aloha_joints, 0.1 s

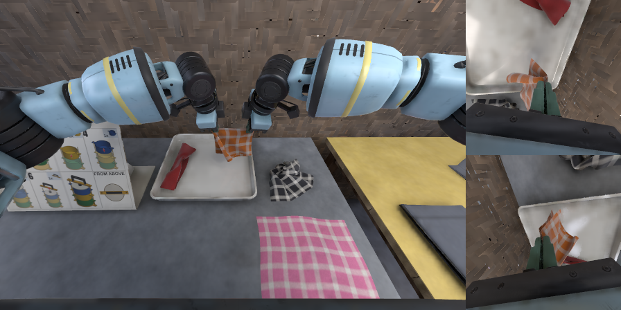R joints 134 22 -104 88 87 -64 -24, 622 -55 995, 40 16 -90, -91 -1 -41, 3. L joints 123 21 -88 86 76 -79 -24, 624 60 996, 40 -9 -91, 91 1 40, 2. Torso joints 399. Base. Head 0 46. Camera 198 0 1304, 70 0 -72, 0 -100 0
[2.145, 0.371, -1.544, 1.504, 1.318, -1.377, -0.420, 0.02, 2.335, 0.381, -1.823, 1.534, 1.518, -1.115, -0.419, 0.02, 0.399, 0.000, 0.000, 0.000, 0.001, 0.799]

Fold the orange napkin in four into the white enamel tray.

[2.139, 0.350, -1.569, 1.471, 1.224, -1.336, -0.415, 0.00, 2.325, 0.365, -1.845, 1.496, 1.442, -1.060, -0.405, 0.00, 0.400, 0.000, 0.000, 0.000, 0.001, 0.799]
